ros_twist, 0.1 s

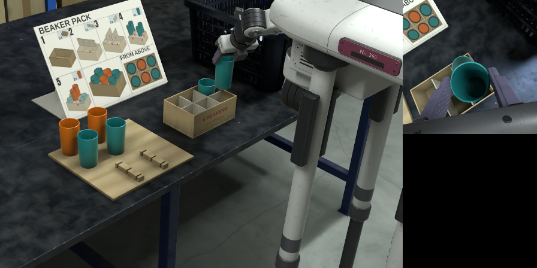R 649 -146 986, 60 -22 -77, -34 -94 0, 55. Camera -577 1232 1842, 59 -62 -52, -70 -71 6

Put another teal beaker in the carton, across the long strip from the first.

twist: {linear: {x: -0.001, y: -0.002, z: -0.045}, angular: {x: 0.00, y: 0.00, z: 0.00}}
gripper: {position: 0.050}
